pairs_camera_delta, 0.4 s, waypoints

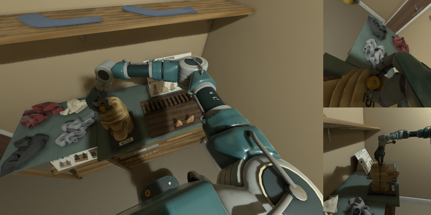R -309 2 561, 1 59 81, -98 17 -11, 30, tips 15 24 124, 24 69 126, 6 69 125, -10 40 63, -22 39 58. Base. Head -20 53. Camera 726, 0 -59 -80

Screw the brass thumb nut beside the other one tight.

position x=-2 y=+1 z=+0 rotation rx=-0.2 ry=-16.2 rz=-21.0 grip=-12 thumb thumb_x=+1 thumb_y=+10 thumb_z=-1 index index_x=+0 index_y=-9 index_z=-1 middle middle_x=+0 middle_y=-5 middle_z=-1 ring ring_x=+0 ring_y=+0 ring_z=+3 little little_x=+0 little_y=+0 little_z=+0 | base forward=+0 left=+0 turn_left=+0.0 | head pan=+0.1 tilt=-0.1
